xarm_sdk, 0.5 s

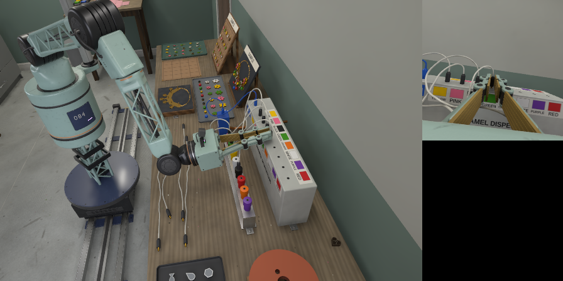R 1083 204 215, 68 72 17, 73 -69 1, 11. Camera 1434 -450 844, -51 55 -66, 77 63 -7
arm.set_servo_cartesian([1083.0, 204.1, 214.7, 3.6, -80.1, -136.9])
arm.set_gripper_position(52)

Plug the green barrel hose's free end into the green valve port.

arm.set_servo_cartesian([1082.7, 203.1, 214.6, 1.0, -80.3, -134.4])
arm.set_gripper_position(102)
